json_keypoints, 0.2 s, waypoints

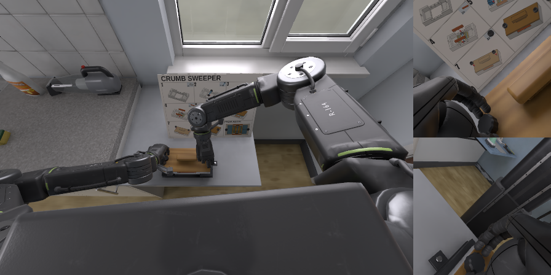R 323 -31 78, 0 0 -100, -99 -11 0, 29, tips 13 18 105, 20 60 105, 5 60 105, -8 34 55, -18 33 50. L 341 150 78, 0 0 -100, -99 13 0, 28, tips 13 -19 105, 20 -59 106, 6 -60 106, -8 -34 56, -18 -33 50. Base. Head -5 62. Camera 118 -4 652, 47 -4 -88, -9 -100 0
{"right": {"points": [323.0, -30.4, 198.3, 346.8, -27.9, 78.2, 298.4, -33.2, 78.4], "thumb": [12.6, 18.5, 104.6], "index": [19.5, 59.6, 105.2], "middle": [5.1, 59.9, 104.9], "ring": [-8.0, 34.2, 55.1], "little": [-18.1, 32.6, 49.7]}, "left": {"points": [340.8, 149.9, 197.8, 316.9, 152.8, 77.8, 364.3, 146.8, 77.7], "thumb": [12.9, -19.1, 104.9], "index": [20.3, -59.0, 105.6], "middle": [5.7, -59.8, 105.6], "ring": [-8.4, -33.5, 55.8], "little": [-18.1, -32.8, 49.9]}, "base": [0.0, 0.0, 0.000], "head": [-0.087, 1.080]}

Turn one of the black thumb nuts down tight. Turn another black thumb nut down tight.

{"right": {"points": [322.2, -30.1, 197.8, 346.5, -27.8, 77.9, 298.7, -33.2, 77.7], "thumb": [12.5, 18.9, 104.5], "index": [19.5, 59.7, 105.2], "ring": [-8.0, 34.6, 55.3], "little": [-17.9, 32.6, 49.0]}, "left": {"points": [340.4, 149.2, 197.4, 316.3, 152.6, 77.5, 363.6, 146.6, 77.3], "thumb": [12.8, -18.4, 104.8], "index": [20.3, -58.5, 105.6], "middle": [5.7, -59.3, 105.6], "little": [-17.9, -32.8, 49.9]}}
